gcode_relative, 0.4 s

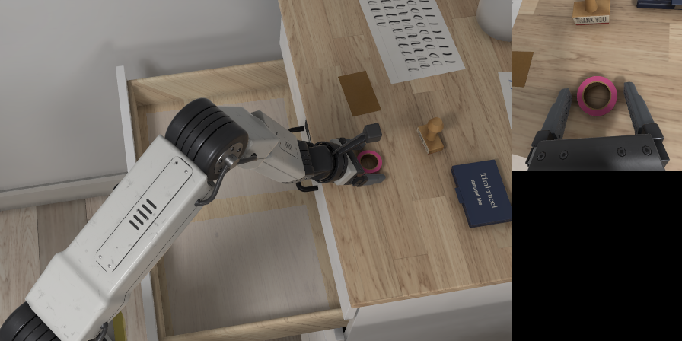R 419 -517 275, 21 -77 -60, -97 -26 0, 62. Camera -201 -191 1517, 45 -9 -89, -17 -98 1

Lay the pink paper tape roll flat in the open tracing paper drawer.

G91 G1 X0.2 Y0.2 Z2.3 A0.0 B0.0 C0.0 S32.4
